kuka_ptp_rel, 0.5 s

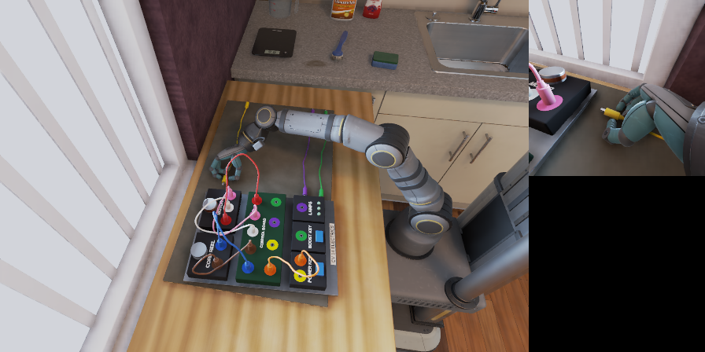R joints 12 34 -5 68 55 56 -24, 638 -9 908, 3 63 -78, 100 -3 1, 11, tips 15 23 91, 14 56 91, 6 37 62. Torso joints 359. Base. Camera 448 507 1623, 9 -61 -79, -99 -14 -1

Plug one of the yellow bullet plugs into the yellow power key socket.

PTP_REL {A1 0.00, A2 0.03, A3 0.00, A4 -0.05, A5 -0.02, A6 0.01, A7 0.03}
GRIP(4.2)
SET_thumb({thumb_x 0.5, thumb_y 4.0, thumb_z -0.3})
SET_index({index_x 0.8, index_y -5.0, index_z -0.1})
